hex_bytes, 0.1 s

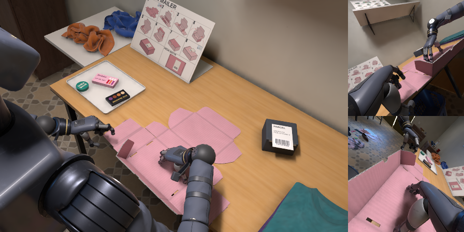R 32 957 624, -1 100 3, -71 -3 70, 96, tips 13 -12 122, 21 106 124, 4 106 125, -13 107 122, -28 104 102. L -225 932 744, 60 80 2, -76 57 -31, 41, tips 15 -8 117, 15 -85 119, 6 -44 75, -10 -40 66, -21 -39 59. Base. Camera 1752, 3 73 68, 100 -4 0

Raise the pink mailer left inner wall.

7F77FE7FA8008008001478008008008008008008008008008008008008008008007F07F684880080880C92E800800800800800800800800800800800800800800800800800800
